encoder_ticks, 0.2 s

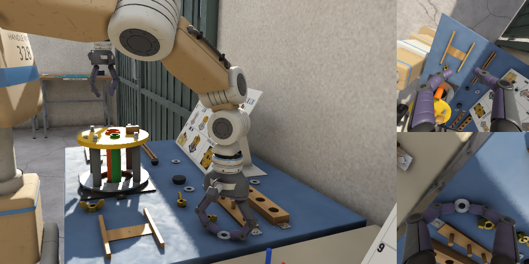R joints 88 28 -127 63 -54 14 -1, 464 -352 2, 0 0 -100, -66 75 -1, 23, tips 0 -22 130, 0 18 131. L joints 129 47 -118 130 -74 20 20, 307 300 221, 0 0 -100, 86 50 0, 38, tips 0 28 146, 0 -27 146. Torso joints 548. Base. Camera 182 -869 367, 38 89 -24, 92 -38 3
3052,2372,603,2766,1435,2205,2034,23,0,-22,130,0,18,131,3514,2580,702,3532,1203,2271,2278,38,0,28,146,0,-27,146,548,0,0,2048

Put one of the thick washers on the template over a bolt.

3067,2379,607,2782,1423,2205,2036,9,0,-16,128,0,9,127,3514,2580,702,3533,1203,2271,2278,38,0,28,146,0,-27,146,548,0,0,2048
